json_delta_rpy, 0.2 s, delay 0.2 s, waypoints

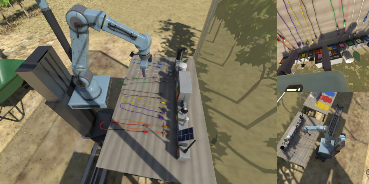R 514 16 271, 8 9 -99, 20 97 11, 72. Camera 492 -643 812, -4 63 -77, 100 0 -6

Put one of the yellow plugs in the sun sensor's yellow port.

{"arm": {"position": {"x": 30.0, "y": 10.0, "z": -50.0}, "rotation": {"roll": 7.1, "pitch": -2.0, "yaw": -13.2}}}
